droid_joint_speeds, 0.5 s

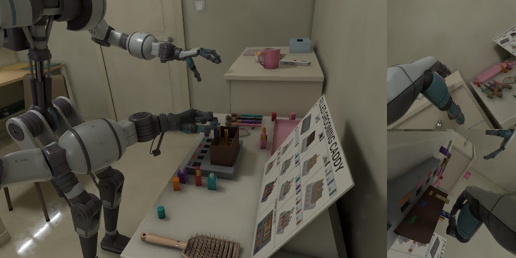R joints 38 38 -61 113 -56 -27 7, 658 -1 143, 100 -6 -4, 6 100 7, 1, tips 24 42 133, 27 72 135, 9 56 78. L joints -38 52 32 126 -23 -7 80, 491 498 207, 67 -6 -74, -74 7 -67, 119, tips 22 14 152, 30 -130 154, 6 -130 154. Torso joints 517. Base. Camera 864 -794 528, -31 84 -44, 95 31 -7

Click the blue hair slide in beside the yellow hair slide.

[-0.01, -0.01, 0.01, -0.01, -0.02, 0.01, 0.01, 1.00, 0.000, 0.000, 0.000, 0.000, 0.000, 0.000, 0.000, 0.000, 0.000, 0.00, 0.00, 0.00, 0.00, 0.00, 0.00, 0.00, 0.00, 0.000, 0.000, 0.000, 0.000, 0.000, 0.000, 0.000, 0.000, 0.000, 0.000, 0.000, 0.000, 0.000]
